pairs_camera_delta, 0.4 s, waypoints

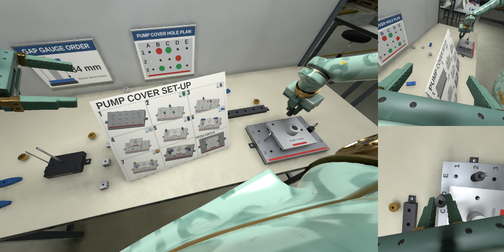R 437 -69 601, 28 42 86, 49 71 -51, 21. L -261 -93 307, 78 -9 61, 45 77 -45, 110. Base. Camera 1391, 0 -60 -80

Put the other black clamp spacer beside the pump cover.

R: position x=-120 y=+68 z=-92 rotation rx=-0.6 ry=+9.9 rz=+13.9 grip=-21 | L: position x=+0 y=+0 z=+0 | base forward=+0 left=+0 turn_left=+0.0
